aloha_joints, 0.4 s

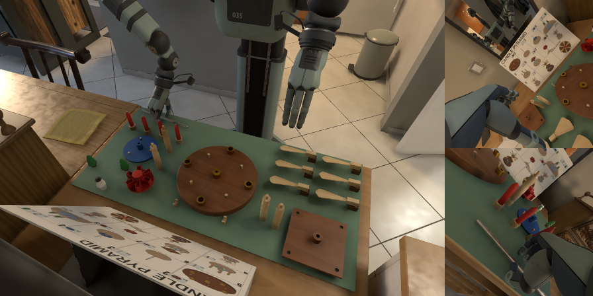R joints 107 40 36 133 45 54 -5, 397 -215 13, -1 0 -100, 99 -12 -1, 9, tips 15 24 91, 14 55 92, 5 36 62, -8 34 56. L joints 160 25 22 114 32 -9 -14, 519 218 288, 0 0 -100, -100 0 0, 81, tips 13 10 103, 18 -89 104, 3 -89 105, -11 -90 102. Torso joints 730. Base. Camera 968 244 646, -61 -25 -75, -36 93 -2
[2.789, 0.434, 0.384, 1.997, 0.563, -0.160, -0.248, 1.00, 0.013, 0.010, 0.103, 0.018, -0.089, 0.104, 0.003, -0.089, 0.105, -0.011, -0.090, 0.102, 1.868, 0.696, 0.625, 2.321, 0.784, 0.935, -0.081, 0.11, 0.015, 0.024, 0.091, 0.014, 0.055, 0.092, 0.005, 0.036, 0.062, -0.008, 0.034, 0.056, 0.730, 0.000, 0.000, 0.000]

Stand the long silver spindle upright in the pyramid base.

[2.789, 0.434, 0.384, 1.996, 0.563, -0.160, -0.248, 1.00, 0.013, 0.010, 0.103, 0.018, -0.089, 0.104, 0.003, -0.089, 0.105, -0.011, -0.090, 0.102, 1.846, 0.696, 0.619, 2.306, 0.752, 0.949, -0.110, 0.09, 0.015, 0.026, 0.091, 0.015, 0.055, 0.092, 0.005, 0.036, 0.062, -0.008, 0.034, 0.056, 0.730, 0.000, 0.000, 0.000]
